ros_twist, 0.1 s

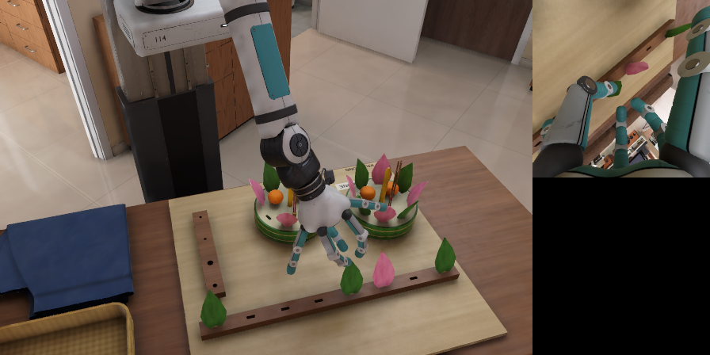R 759 107 122, 46 32 -83, 89 -18 42, 32, tips 0 -24 146, 112 -37 129, 14 19 147, -14 19 146, -113 -37 129. Base. Camera 1191 -288 818, -67 34 -67, 46 89 -1

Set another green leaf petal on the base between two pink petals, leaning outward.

twist: {linear: {x: 0.018, y: 0.003, z: -0.034}, angular: {x: 0.00, y: 0.00, z: 0.00}}
gripper: {position: 0.032}
thumb: {thumb_x: 0.000, thumb_y: 0.000, thumb_z: 0.000}
index: {index_x: 0.000, index_y: 0.000, index_z: 0.000}
middle: {middle_x: 0.000, middle_y: 0.000, middle_z: 0.000}
ring: {ring_x: 0.000, ring_y: 0.000, ring_z: 0.000}
little: {little_x: 0.000, little_y: 0.000, little_z: 0.000}
cmd_vel: {linear: {x: 0.000, y: 0.000}, angular: {z: 0.00}}
